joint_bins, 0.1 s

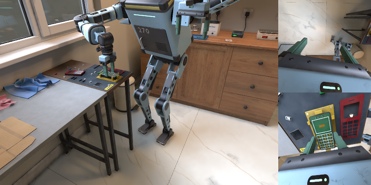R joints 108 25 -97 108 -102 83 -19, 437 -67 803, 0 0 -100, -98 -22 0, 58. L joints 32 117 13 117 122 -92 30, 366 415 1093, 0 0 -100, 0 -100 0, 110. Torso joints 385. Base. Camera 1106 766 1288, -64 -56 -52, -65 76 -3

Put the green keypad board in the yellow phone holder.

130 128 130 126 130 129 125 151 128 128 128 128 128 128 128 255 128 128 128 128
